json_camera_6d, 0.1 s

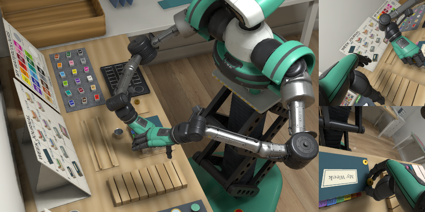R -49 137 2004, -2 72 69, 96 20 -18, 25, tips 15 27 124, 24 66 125, 6 66 125, -10 40 64, -22 40 56. L -20 145 1777, -21 64 74, 93 36 -5, 96, tips 15 12 123, 21 -106 124, 4 -106 125, -13 -107 122, -28 -104 102. Base. Camera 1553, 1 -71 -70
{"right": {"position": [-0.049, 0.137, 2.004], "rotation": [0.264, -0.663, 0.700, 0.964, 0.198, -0.176], "gripper": 0.025, "thumb": [0.015, 0.027, 0.124], "index": [0.024, 0.066, 0.125], "middle": [0.006, 0.066, 0.125], "ring": [-0.010, 0.040, 0.064], "little": [-0.022, 0.040, 0.056]}, "left": {"position": [-0.020, 0.145, 1.777], "rotation": [0.298, -0.675, 0.675, 0.930, 0.364, -0.047], "gripper": 0.096, "thumb": [0.015, 0.012, 0.123], "index": [0.021, -0.106, 0.124], "middle": [0.004, -0.106, 0.125], "ring": [-0.013, -0.107, 0.122], "little": [-0.028, -0.104, 0.102]}, "base": [0.000, 0.000, 0.000]}

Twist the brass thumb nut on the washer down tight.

{"right": {"position": [-0.047, 0.136, 2.003], "rotation": [-0.038, -0.695, 0.718, 0.999, -0.016, 0.037], "gripper": 0.025, "thumb": [0.015, 0.026, 0.124], "index": [0.024, 0.066, 0.125], "middle": [0.006, 0.066, 0.125], "ring": [-0.010, 0.040, 0.066], "little": [-0.021, 0.040, 0.058]}, "left": {"position": [-0.020, 0.145, 1.776], "rotation": [0.298, -0.675, 0.675, 0.930, 0.365, -0.046], "gripper": 0.096, "thumb": [0.015, 0.012, 0.123], "index": [0.021, -0.106, 0.124], "middle": [0.004, -0.106, 0.125], "ring": [-0.013, -0.107, 0.122], "little": [-0.028, -0.104, 0.102]}, "base": [0.000, 0.000, 0.000]}
